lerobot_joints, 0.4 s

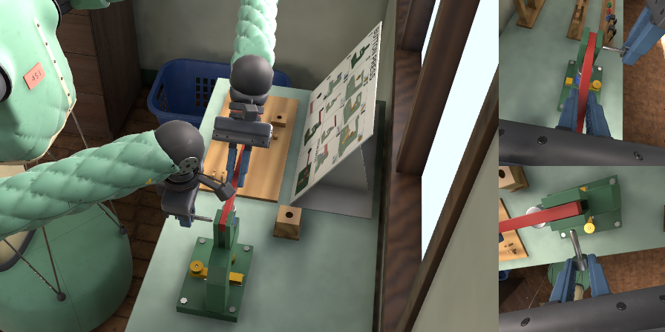R joints -35 112 46 115 116 -85 39, 638 -422 210, 0 14 -99, -1 -99 -14, 19. L joints 99 13 -87 95 -74 49 -10, 709 -319 213, 0 -71 -70, -100 0 0, 12. Torso joints 507. Base. Camera 870 -1140 1122, -11 69 -72, 98 19 3
{"right_j1.pos": -34.9, "right_j2.pos": 111.6, "right_j3.pos": 46.2, "right_j4.pos": 115.0, "right_j5.pos": 115.6, "right_j6.pos": -85.5, "right_j7.pos": 39.4, "right_grip.pos": 17, "left_j1.pos": 99.3, "left_j2.pos": 12.5, "left_j3.pos": -87.2, "left_j4.pos": 94.6, "left_j5.pos": -73.9, "left_j6.pos": 48.6, "left_j7.pos": -10.2, "left_grip.pos": 11, "t1.pos": 507.4, "forward.pos": 0.0, "left.pos": 0.0, "turn_left.pos": 0.0}

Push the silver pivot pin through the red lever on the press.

{"right_j1.pos": -35.3, "right_j2.pos": 112.3, "right_j3.pos": 46.1, "right_j4.pos": 114.1, "right_j5.pos": 115.8, "right_j6.pos": -85.0, "right_j7.pos": 38.9, "right_grip.pos": 0, "left_j1.pos": 99.3, "left_j2.pos": 12.6, "left_j3.pos": -87.2, "left_j4.pos": 94.7, "left_j5.pos": -73.9, "left_j6.pos": 48.5, "left_j7.pos": -10.1, "left_grip.pos": 0, "t1.pos": 507.6, "forward.pos": 0.0, "left.pos": 0.0, "turn_left.pos": 0.0}
